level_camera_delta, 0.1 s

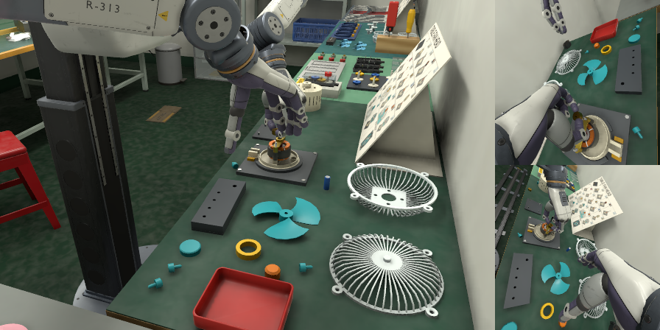R 19 267 586, 0 100 -1, 74 1 67, 96, tips 15 -12 123, 21 106 124, 4 106 125, -13 107 122, -28 104 102. L 65 367 810, 0 100 0, -43 0 90, 6, tips 17 -31 106, 19 -60 108, 7 -44 66, -10 -42 59, -21 -40 54. Base. Camera 459, 0 48 88, 100 0 0

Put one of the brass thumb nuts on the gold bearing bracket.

R500500500 L500512500500500500497t500499499i501503499m500500500r500500500l501500501 B500500500
